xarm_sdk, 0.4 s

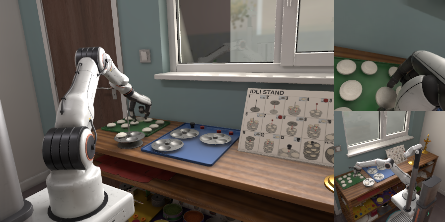R 794 356 892, 10 19 -98, 90 -43 1, 29, tips 21 32 176, 22 102 178, 9 62 94, -14 59 84, -31 57 77. Base. Camera -337 -601 1312, 80 54 -25, 54 -84 -6
arm.set_servo_cartesian([793.7, 356.2, 892.0, 179.5, -12.3, 64.6])
arm.set_gripper_position(182)
arm.move_thumb(21.2, 31.9, 176.4)
arm.move_index(21.8, 102.3, 177.6)
arm.move_middle(9.2, 62.3, 94.4)
arm.move_ring(-14.4, 59.4, 84.1)
arm.move_little(-30.6, 57.3, 76.6)
base.move(0.0, 0.0, 0.0)

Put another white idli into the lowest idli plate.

arm.set_servo_cartesian([755.8, 332.0, 915.2, 180.2, -12.2, 80.9])
arm.set_gripper_position(86)
arm.move_thumb(21.3, 36.1, 175.8)
arm.move_index(22.2, 98.6, 177.0)
arm.move_middle(9.2, 62.0, 94.6)
arm.move_ring(-14.3, 59.1, 84.3)
arm.move_little(-29.9, 57.2, 77.1)
